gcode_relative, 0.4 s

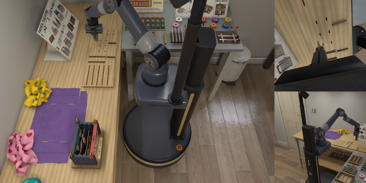R 483 -335 114, 0 0 -100, -100 -6 0, 3. Base. Camera 104 876 1293, 4 -56 -83, -100 -7 0

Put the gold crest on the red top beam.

G91 G1 X-18.1 Y112.4 Z27.7 A0.1 B-0.2 C0.0 S0.0
